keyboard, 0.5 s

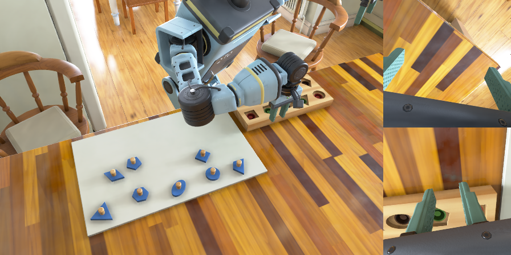R 300 757 738, 0 100 0, -89 0 -46, 33. L 705 609 1169, 0 100 0, 68 0 73, 110. Base. Camera 853, 0 74 67, 100 0 0

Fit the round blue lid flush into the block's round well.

R> a90 s74
